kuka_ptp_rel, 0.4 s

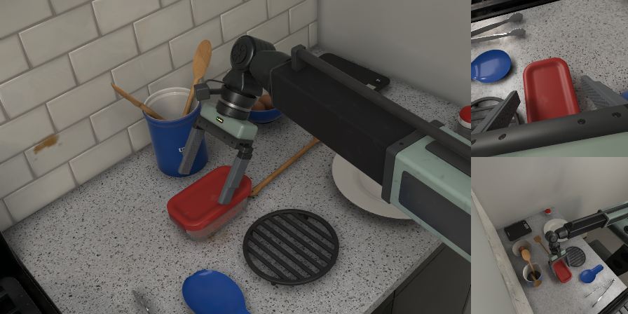R joints -82 244 36 -94 83, 1 757 1013, -59 0 -81, -1 100 1, 110. Torso joints 720. Camera -418 99 1745, 46 60 -66, 74 -67 -9

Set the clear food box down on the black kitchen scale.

PTP_REL {A1 -0.49, A2 -6.5, A3 0.07, A4 0.56, A5 0.76}
